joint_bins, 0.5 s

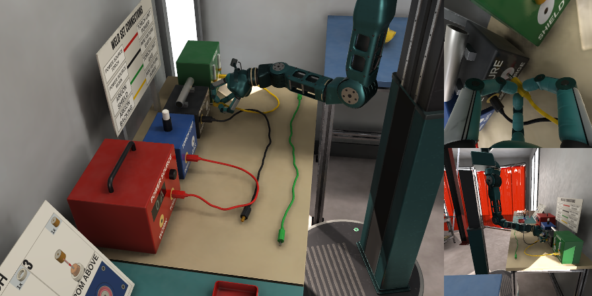R joints 45 -5 94 76 -30 101, 467 -248 57, 64 -19 -74, -71 20 -67, 14, tips 0 -10 135, 15 9 136, -15 9 136. Torso joints 789. Base. Camera 543 1099 943, -5 -78 -62, -99 10 -5

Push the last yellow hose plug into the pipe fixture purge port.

124 131 117 151 134 104 0 128 128 128 127 128 128 128 128 128 128 128 128 128
